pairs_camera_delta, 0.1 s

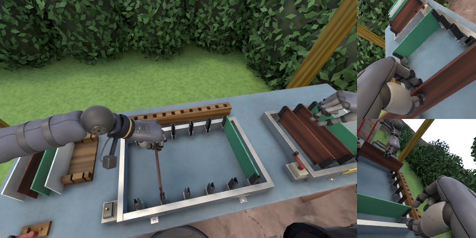R 450 5 501, -49 47 74, -84 -48 -25, 10, tips 15 29 125, 15 65 125, 6 43 74, -10 41 66, -21 39 60. L -79 96 542, 5 52 85, -98 20 -6, 1, tips 15 -37 124, 24 -53 126, 6 -53 125, -10 -42 56, -22 -42 51. Base. Camera 661, 0 -65 -76

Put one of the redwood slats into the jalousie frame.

R: position x=+0 y=+0 z=+0 grip=-1 thumb thumb_x=+0 thumb_y=+1 thumb_z=-1 index index_x=+0 index_y=-1 index_z=+0 middle middle_x=+0 middle_y=+0 middle_z=+0 ring ring_x=+0 ring_y=+0 ring_z=+0 little little_x=+0 little_y=+0 little_z=+0 | L: position x=-1 y=+4 z=+4 rotation rx=+0.0 ry=+0.0 rz=+0.1 grip=-1 thumb thumb_x=+2 thumb_y=-11 thumb_z=-4 index index_x=-2 index_y=+6 index_z=-3 middle middle_x=-1 middle_y=+6 middle_z=-3 ring ring_x=-1 ring_y=-1 ring_z=+0 little little_x=+0 little_y=+0 little_z=+0 | base forward=+0 left=+0 turn_left=+0.0
